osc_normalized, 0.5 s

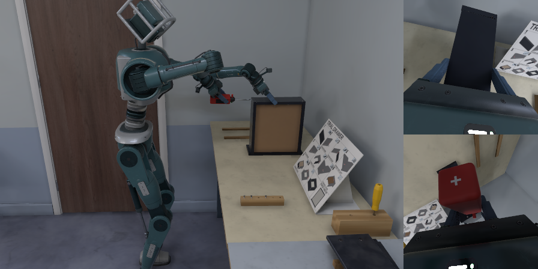R 439 129 305, 67 25 -70, 0 94 34, 42. L 689 101 304, 66 -2 -75, -3 -100 -1, 95. Base. Camera 283 -1734 829, 1 93 -36, 100 -2 -1

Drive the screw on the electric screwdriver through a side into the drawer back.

[0.010, 0.003, 0.005, 0.000, 0.000, 0.000, 0.42, 0.000, 0.000, 0.000, 0.000, 0.000, 0.000, -0.55, 0.000, 0.000, 0.000]
